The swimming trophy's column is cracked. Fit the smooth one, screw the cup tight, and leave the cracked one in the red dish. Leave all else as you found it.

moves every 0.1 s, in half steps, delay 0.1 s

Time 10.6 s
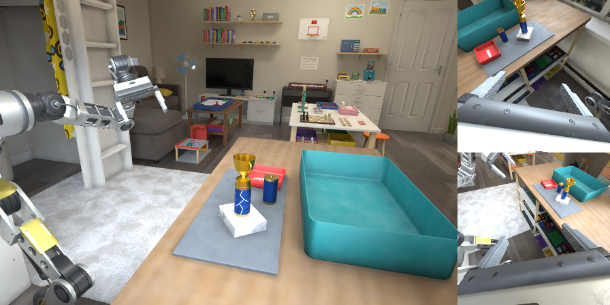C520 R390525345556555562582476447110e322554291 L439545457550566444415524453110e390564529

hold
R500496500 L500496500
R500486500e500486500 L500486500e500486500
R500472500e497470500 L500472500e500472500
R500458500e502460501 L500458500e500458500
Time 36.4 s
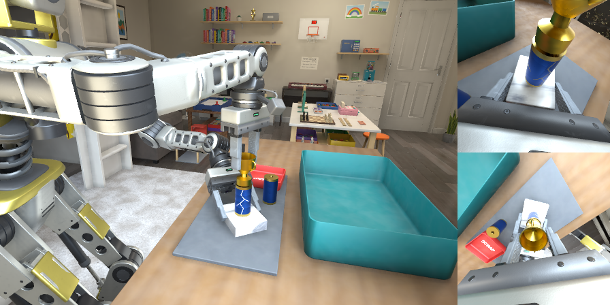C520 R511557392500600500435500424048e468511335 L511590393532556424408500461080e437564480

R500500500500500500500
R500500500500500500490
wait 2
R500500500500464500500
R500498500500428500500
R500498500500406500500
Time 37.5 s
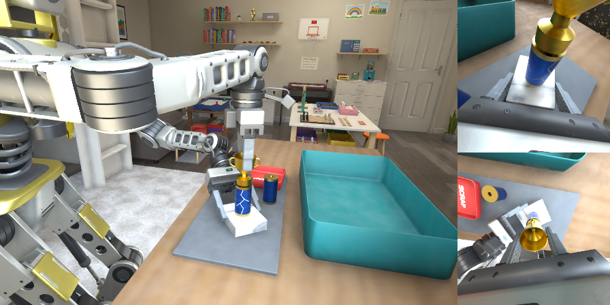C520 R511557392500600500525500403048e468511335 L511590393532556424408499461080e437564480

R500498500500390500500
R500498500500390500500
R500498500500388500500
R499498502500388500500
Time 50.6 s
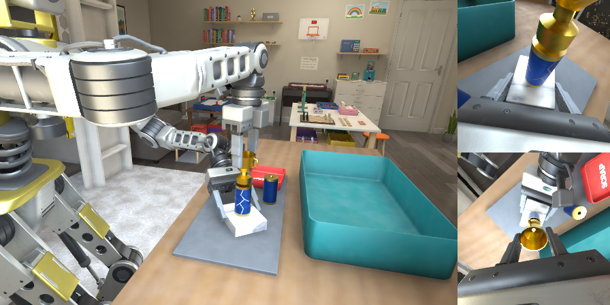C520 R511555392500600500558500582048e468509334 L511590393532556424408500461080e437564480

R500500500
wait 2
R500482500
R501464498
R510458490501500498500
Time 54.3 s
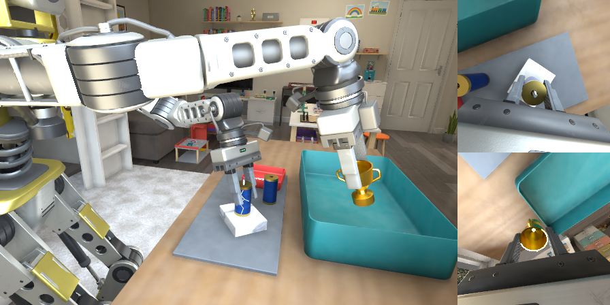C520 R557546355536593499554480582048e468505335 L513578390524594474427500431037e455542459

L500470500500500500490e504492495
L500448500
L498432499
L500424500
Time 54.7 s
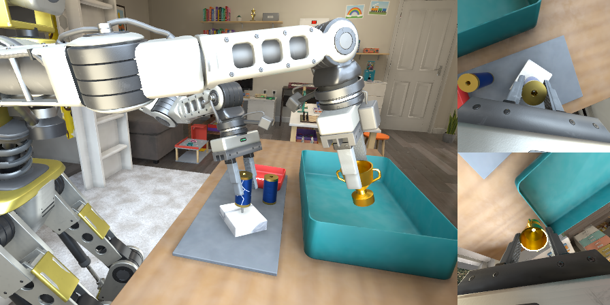C520 R557546355536593499554480582048e468505335 L513570390524594474427500431037e456540459

L500424500
L502424501
L502426507502498501500
L509440527502492501500e512460517
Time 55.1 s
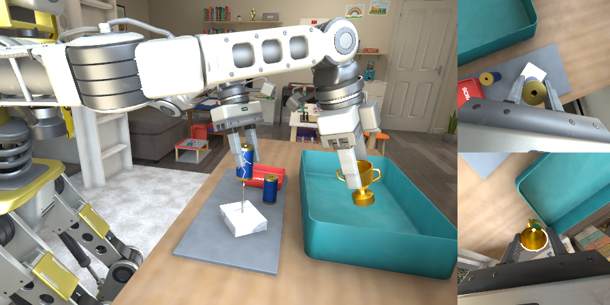C520 R557546355536593499554480582048e468505335 L513553391524594475427500431037e459531458

L519466556500484500500e509480540
L529490582500478500500
L531506596500474500500
L533514603500472500500
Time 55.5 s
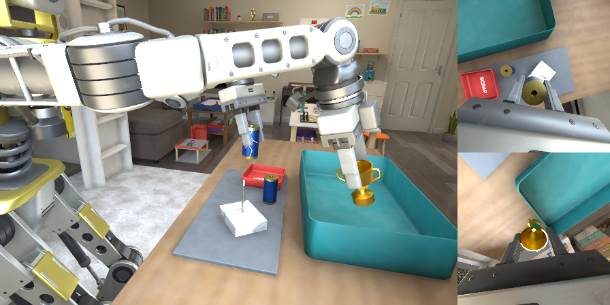C520 R557546355536593499554480582048e468505335 L518547404527594478437500422037e461526465

L535518604500472500500
L533524600500474500500
L532536595500476500500
L530550590500482500500
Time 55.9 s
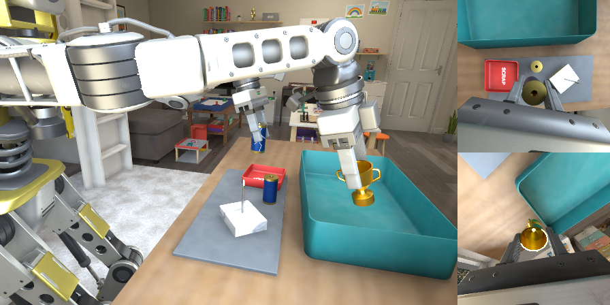C520 R557546355536593499554480582048e468505335 L525552427531594484454500411037e460529478

L527564582501488498500
L522570569501492498500e479536529
L518572555
L513562541
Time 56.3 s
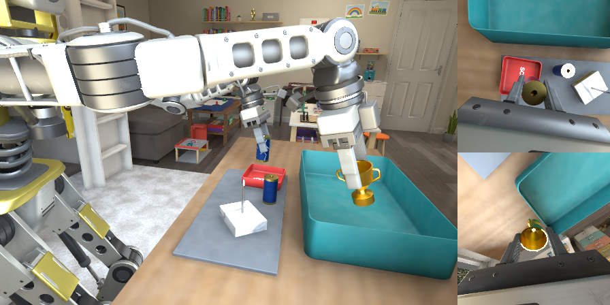C520 R557546355536593499554480582048e468505335 L530566443532594487462500407037e456536488

L509546530
L506528518
hold
L500500500
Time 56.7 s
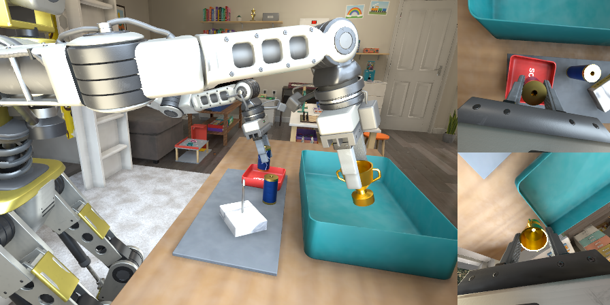C520 R557546355536593499554480582048e468505335 L532575449532594487462500407037e453540490

hold
hold
L503512500
L504526501
L504534501
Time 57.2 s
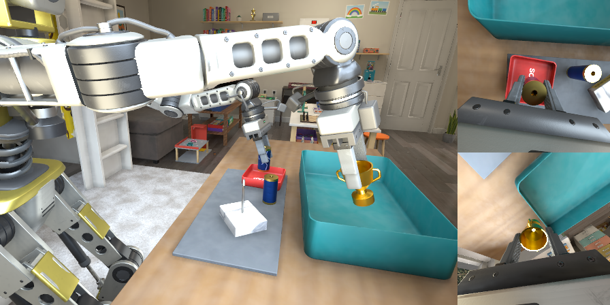C520 R557546355536593499554480582048e468505335 L533576449533594487462500407037e453540490

L504534501
L504528501
L502518501
L502508501
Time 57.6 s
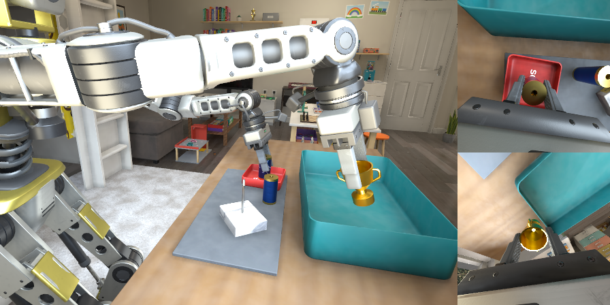C520 R557546355536593499554480582048e468505335 L534583449532594487462500408037e452542489

hold
L500500500
hold
L500500500500500500523
hold
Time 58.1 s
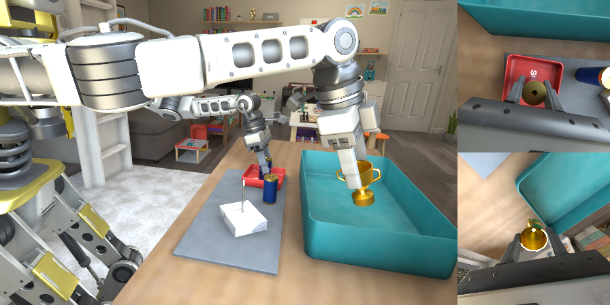C520 R557546355536593499554480582048e468505335 L534584449533594487462500408037e452542489

hold
L500500500
L500498500
L500484500
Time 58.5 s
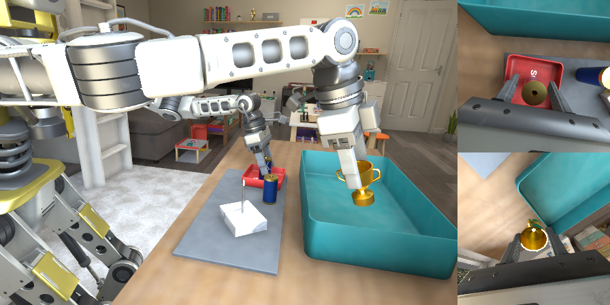C520 R557546355536593499554480582048e468505335 L534584449532594487462500408060e452542489

L500464500
L500446500
L500438497
L498436480
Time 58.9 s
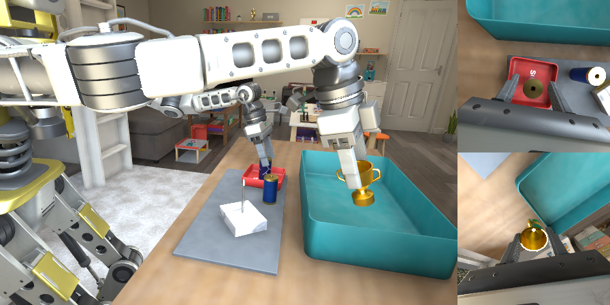C520 R557546355536593499554480582048e468505335 L534575449533594487462500408060e453540490

L496442456
L495472429
L493504413
L493518413e509508441
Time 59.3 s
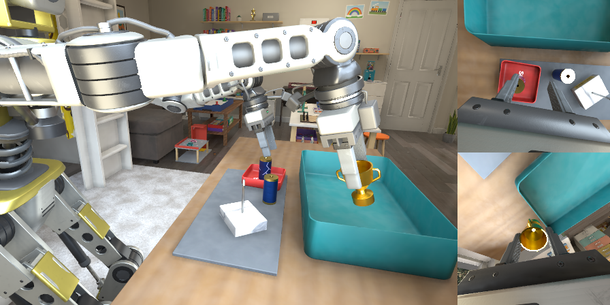C520 R557546355536593499554480582048e468505335 L533566438532594487462500408060e457534485

L494516421
L494514437
L497510449498500499500
L497506465
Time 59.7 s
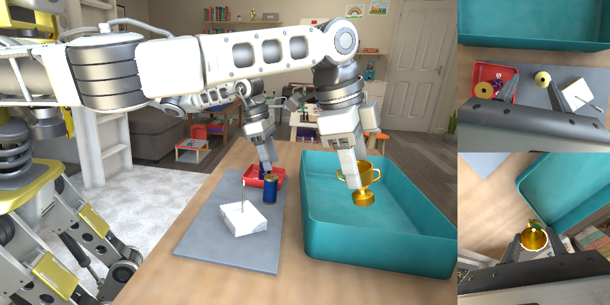C520 R557546355536593499554480582048e468505335 L532570422532594487462500407060e458535473

L497504478
L500502490
hold
hold
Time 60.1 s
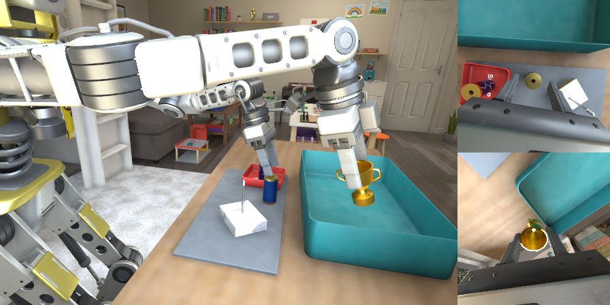C520 R557546355536593499554480582048e468505335 L531570418533594486462500407060e459535470

hold
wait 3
L504518498
L508538496
L508550496
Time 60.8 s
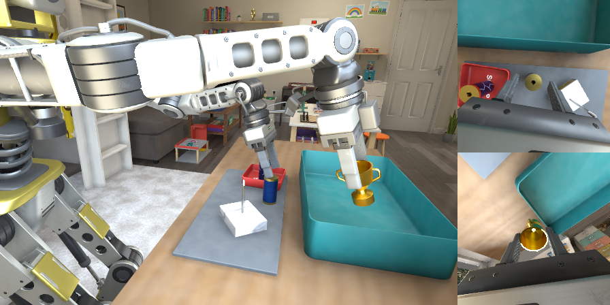C520 R557546355536593499554480582048e468505335 L532573417533593486462500407060e459535469

L507550498
L504544498
L502536497
L501520498
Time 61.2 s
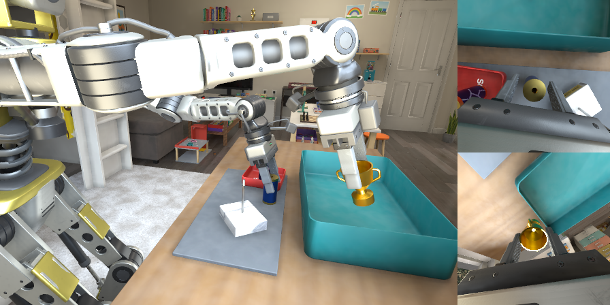C520 R557546355536593499554480582048e468505335 L533583417533594486462500407060e457538467

hold
L502500501
L502500501500500500460
L500500500500500500460
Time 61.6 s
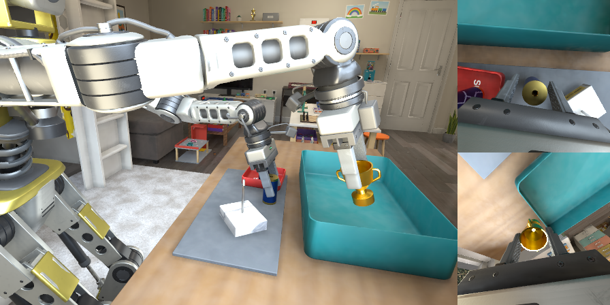C520 R557546355536593499554480582048e468505335 L534585417533594486462500407060e457539466

L498500499500500500460
L500500500500500500490
L500500500500500500490
L500500500500500500490
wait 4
L498482499
L497462498
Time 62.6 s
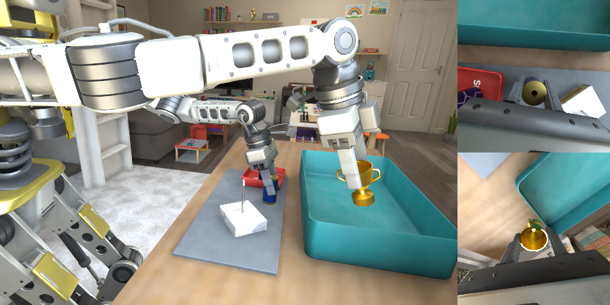C520 R557546355536593499554480582048e468505335 L534585417533593486462500407036e457539466

L497442495
L495428493
L492414488500502500500e511470496
L483408479500506500500e510468490
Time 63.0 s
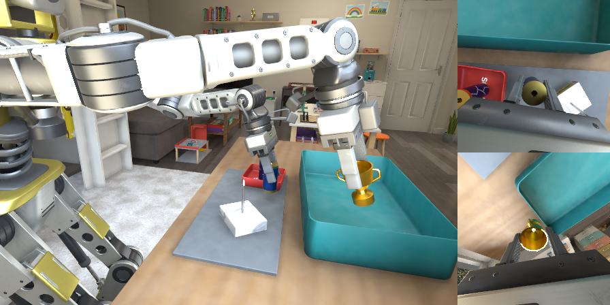C520 R557546355536593499554480582048e468505335 L533573416533593486462500407036e459535467

L470414461500516500500
L458426446500526500500
L452446439502532501500
L451464436500532500500
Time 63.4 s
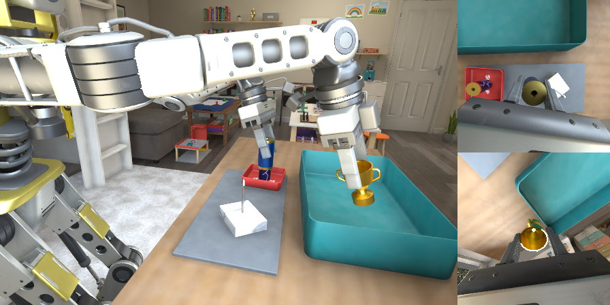C520 R557546355536593499554480582048e468505335 L527555408531593483452500412036e461528465

L456476442500528500500
L462482452500524500500
L470492461500520500500
L478504470500516500500
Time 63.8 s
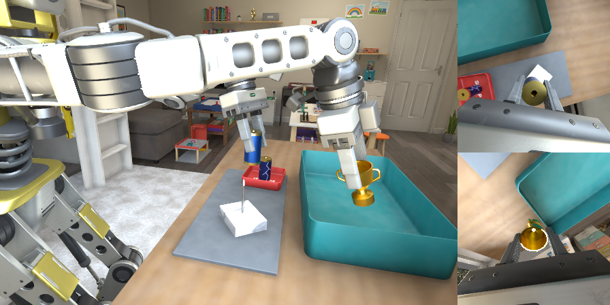C520 R557546355536593499554480582048e468505335 L517548395527593477434500425036e461526460

L485520480499510502500
L490532490499506502500
L495530496
L498522499
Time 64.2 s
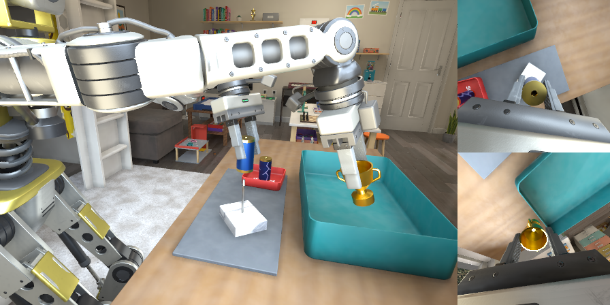C520 R557546355536593499554480582048e468505335 L513552390524593474428500431036e460528459

L500512500
hold
hold
hold
L500500500
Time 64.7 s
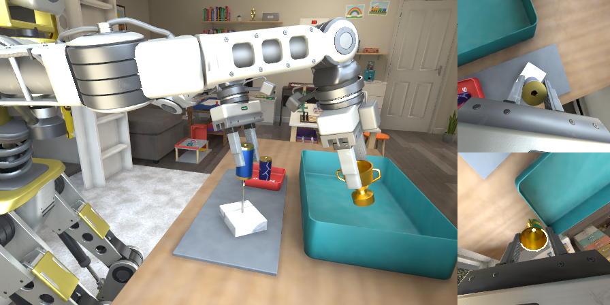C520 R557546355536593499554480582048e468505335 L513555390524593474427500431036e460530459

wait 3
L501504498
L501506498
L501506498
L500508500
L500508500
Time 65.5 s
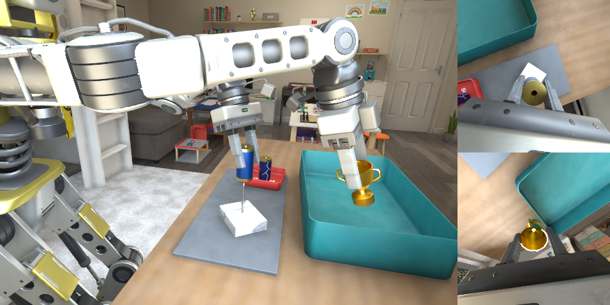C520 R557546355536593499554480582048e468505335 L513556390524593474427500431036e460530459

L500508500
L500508500
L500506500
hold
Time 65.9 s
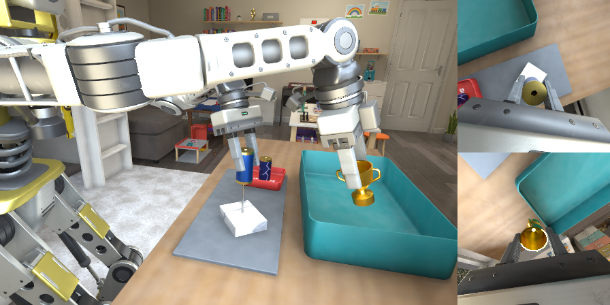C520 R557546355536593499554480582048e468505335 L513558390524593474427500431036e460531459

hold
hold
L500520500e494518498
L500538500
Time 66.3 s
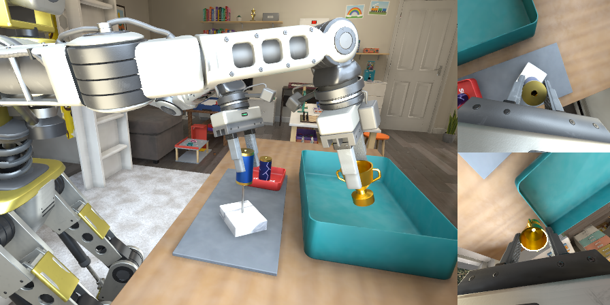C520 R557546355536593499554480582048e468505335 L513559390524593474428500431036e459531459

L500550500
L502552501
L500554500
L500552500
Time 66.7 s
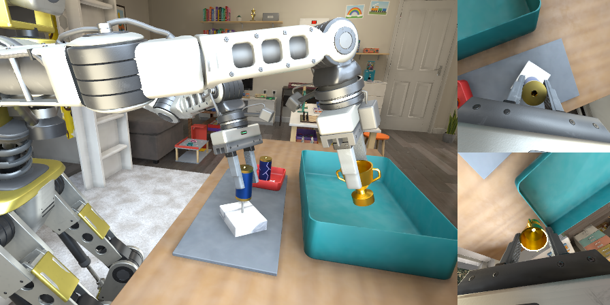C520 R557546355536593499554480582048e468505335 L513570390524593474427500431036e458537459

L500544500
L500530500
L500516500
hold
